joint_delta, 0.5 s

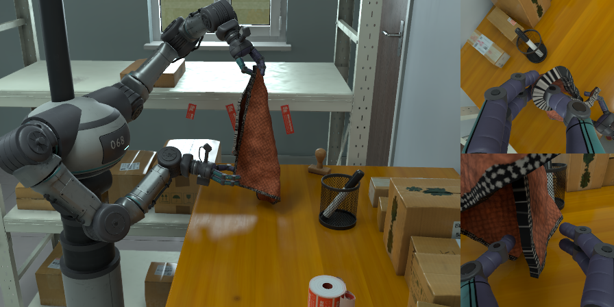R joints 28 -16 114 92 -49 72 -32, 361 138 87, 97 19 -14, 19 -98 0, 36, tips 0 -24 96, 8 23 97, -8 23 97. L joints 151 46 61 94 -69 -66 90, 399 176 334, 67 -20 -72, -58 -74 -34, 0, tips 0 4 97, 8 -4 98, -8 -3 99. Torso joints 194. Camera 747 -914 589, -33 87 -37, 93 36 0

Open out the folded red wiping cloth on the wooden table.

R512503498493510500508490t500505500i500495500m500495500 L500500500501499501500501t500483491i500512494m500514493
